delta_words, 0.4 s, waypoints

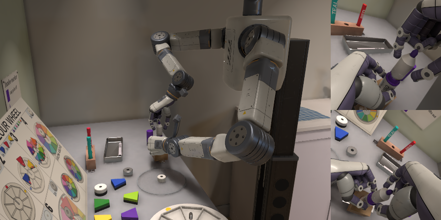R -27 423 1113, 0 100 1, -99 0 -15, 20, tips 15 23 125, 15 71 125, 6 44 73, -10 41 63, -21 38 56. L -26 492 1109, 13 44 89, 99 0 -14, 12, tips 16 -30 123, 15 -68 125, 7 -45 63, -11 -43 56, -22 -42 51. Camera 568, 0 30 95, 100 0 0

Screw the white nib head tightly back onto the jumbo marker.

R right 1 near 1 tipnear 1 ccw 52 close 1t500500500i500500500m500499501r500500503l501499501 L right 0 tipaway 0 close 12t505463482i509545476m500501500r500500500l500500500
